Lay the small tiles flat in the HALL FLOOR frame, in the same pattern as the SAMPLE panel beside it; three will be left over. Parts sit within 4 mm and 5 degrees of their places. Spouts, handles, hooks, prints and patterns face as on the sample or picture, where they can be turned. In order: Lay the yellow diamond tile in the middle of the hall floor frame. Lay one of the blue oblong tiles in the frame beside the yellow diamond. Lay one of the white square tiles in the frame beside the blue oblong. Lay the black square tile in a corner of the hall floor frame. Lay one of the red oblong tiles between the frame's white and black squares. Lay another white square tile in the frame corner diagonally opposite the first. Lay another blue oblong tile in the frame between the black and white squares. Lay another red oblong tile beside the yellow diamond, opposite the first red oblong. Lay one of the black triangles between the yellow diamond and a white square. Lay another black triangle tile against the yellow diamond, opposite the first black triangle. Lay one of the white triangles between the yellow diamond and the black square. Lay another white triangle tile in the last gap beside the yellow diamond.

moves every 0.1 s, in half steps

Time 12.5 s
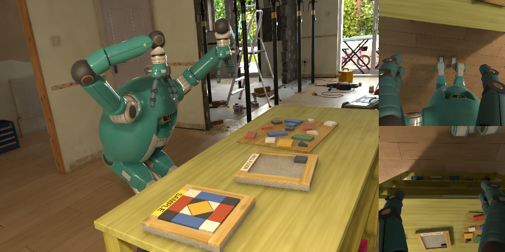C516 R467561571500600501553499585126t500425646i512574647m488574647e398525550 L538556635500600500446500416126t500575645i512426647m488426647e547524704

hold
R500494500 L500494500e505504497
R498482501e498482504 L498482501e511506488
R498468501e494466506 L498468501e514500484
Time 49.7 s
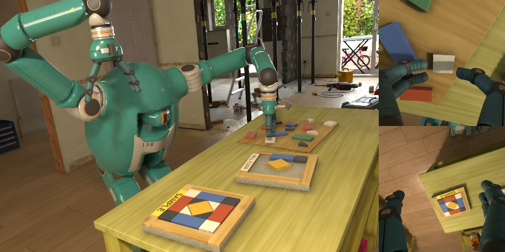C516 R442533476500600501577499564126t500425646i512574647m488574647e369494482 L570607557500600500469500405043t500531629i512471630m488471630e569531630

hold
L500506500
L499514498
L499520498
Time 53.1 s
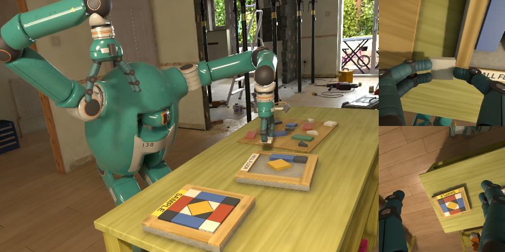C516 R442533476500600501577499564126t500425646i512574647m488574647e369494483 L559601525500600501459501409031t500526630i512478631m488478631e574534600

L469514413498508501500
L475516426498506499500
L481516447498506499500
L488512466
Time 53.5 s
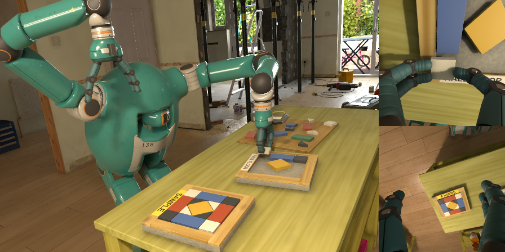C516 R442533476500600501577499564126t500425646i512574647m488574647e369494482 L553605511500600500455500411031t500526630i512478631m488478631e572537583

L496506485
hold
hold
hold
L500500500
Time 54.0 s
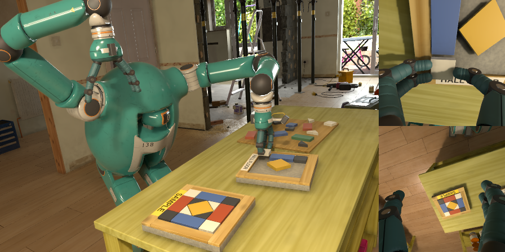C516 R442533476500600501577499564126t500425646i512574647m488574647e369494482 L553605509500600500455500411031t500526630i512478631m488478631e572538581

L500502500
L500504500
L500506500
L500508500
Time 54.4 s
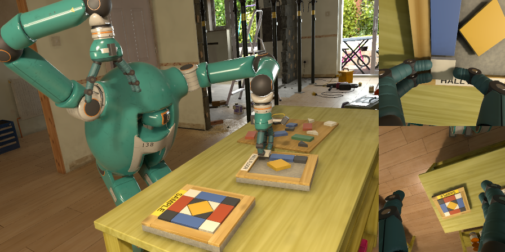C516 R442533476500600501577499564126t500425646i512574647m488574647e369494482 L553606509500600500455500411031t500526630i512478631m488478631e572539581

L500510500e499498496
L502510499
L502508499500498500500
L501508502
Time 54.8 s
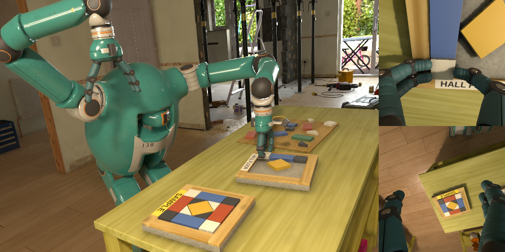C516 R442533476500600501577499564126t500425646i512574647m488574647e369495482 L553608509500600500455500411031t500526630i512478631m488478631e572539581

L501506502
L501504502
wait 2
L500500500
hold
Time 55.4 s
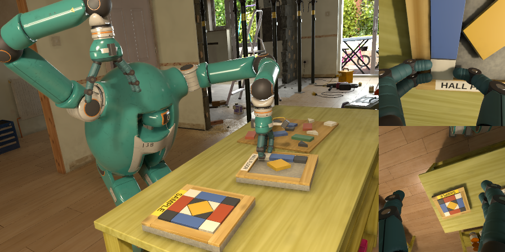C516 R442533476500600501577499564126t500425646i512574647m488574647e369495482 L553609510500600500456500410031t500526630i512478631m488478631e572539581

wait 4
Lt500496498i500503499m500503499
L500498500t500500499i500501500m500501500
Lt500502500i500498500m500498500
Lt500503500i500497500m500497500
L500494500i500496500m500496500
L500488500t500501500
L500482500
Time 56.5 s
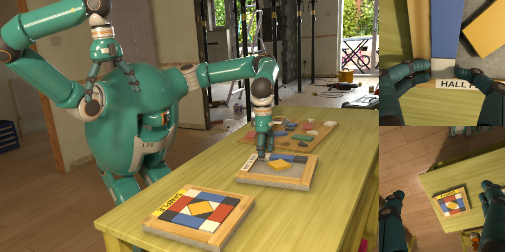C516 R442533476500600501577499564126t500425646i512574647m488574647e369495482 L553607510500600500456500410037t500528630i512474631m488474631e572539581

L501478502
L507476517500504500500t500499500
L516478535500510500500t500502500i500497500m500497500
L532482561500516500500
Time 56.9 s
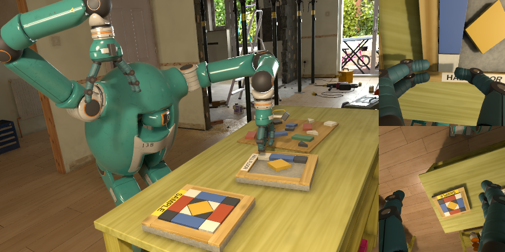C516 R442533476500600501577499564126t500425646i512574647m488574647e369495482 L555602513500600500452500412038t500528629i512473631m488473631e573536586

L543486585502522501500
L548490603501526502500
L549496611500528500500
L549498611500528500500
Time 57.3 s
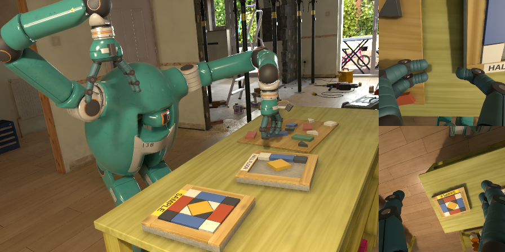C516 R442533476500600501577499564126t500425646i512574647m488574647e369495482 L564600532500600500439500421042t500530629i512471631m488471631e574534609

L547500611500528500500
L545500614502530499500
L543500613502530501500
L541502613501528502500
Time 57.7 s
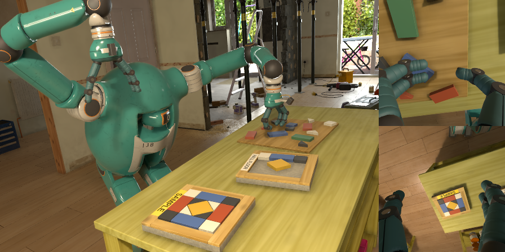C516 R442533476500600501577499564126t500425646i512574647m488574647e369495482 L576600560500600500421500439042t500530629i512471631m488471631e567529633

L539504616500528500500
L538508616500528500500e442478581
L536512617500528500500e441482571
L533514613500530500500e441482563
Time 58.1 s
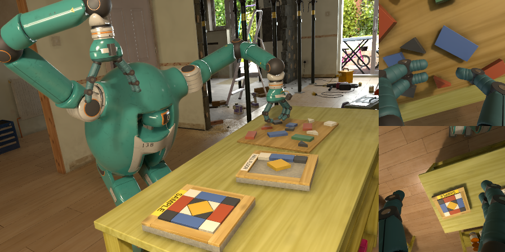C516 R442533476500600501577499564126t500425646i512574647m488574647e369495482 L583601583500600500411500454042t500530629i512471631m488471631e554524652

L530518612502528499500e446484551
L527518602502524499500e453490540
L522516590500522500500e461494532
L514512565500516500500
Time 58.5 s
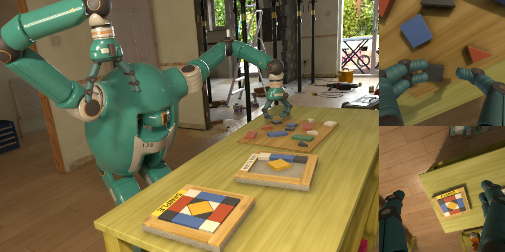C516 R442533476500600501577499564126t500425646i512574647m488574647e369495482 L590605609500600500403500474042t500530629i512471631m488471631e544522662

L509508539500510500500
L506504519502506499500
hold
hold
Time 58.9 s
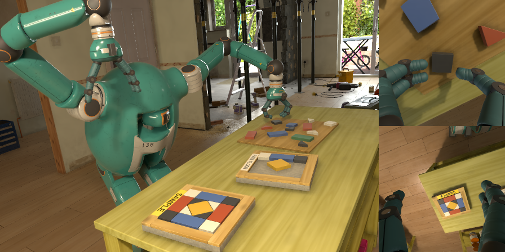C516 R442533476500600501577499564126t500425646i512574647m488574647e369494482 L591606614500600500402500479042t500530629i512471631m488471631e542521663

hold
L499508498
L502516499
L502520499
